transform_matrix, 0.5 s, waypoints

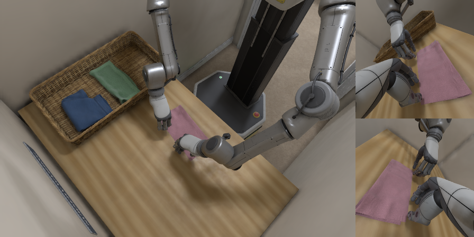R 656 95 37, 5 -1 -100, 29 96 0, 28, tips 15 29 134, 24 73 135, 7 73 135, -11 74 132. L 652 268 39, 5 1 -100, -29 96 -1, 28, tips 15 -28 134, 24 -72 135, 6 -73 135, -12 -73 131. Base. Camera 967 524 1089, -31 -34 -89, -80 59 6
right matrix: -0.956 0.290 0.051 0.656 0.290 0.957 -0.013 0.095 -0.053 0.003 -0.999 0.037; gripper: 0.028; thumb: 0.015 0.029 0.134; index: 0.024 0.073 0.135; middle: 0.007 0.073 0.135; ring: -0.011 0.074 0.132
left matrix: -0.954 -0.295 0.050 0.652 -0.294 0.956 0.009 0.268 -0.050 -0.006 -0.999 0.039; gripper: 0.028; thumb: 0.015 -0.028 0.134; index: 0.024 -0.072 0.135; middle: 0.006 -0.073 0.135; ring: -0.012 -0.073 0.131
base: 0.000 0.000 0.000

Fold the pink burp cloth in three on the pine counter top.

right matrix: -0.972 0.231 0.048 0.658 0.230 0.973 -0.016 0.096 -0.051 -0.005 -0.999 0.037; index: 0.024 0.073 0.136; middle: 0.007 0.072 0.136
left matrix: -0.971 -0.236 0.049 0.656 -0.236 0.972 0.005 0.267 -0.049 -0.007 -0.999 0.038; index: 0.024 -0.073 0.135; middle: 0.007 -0.072 0.135
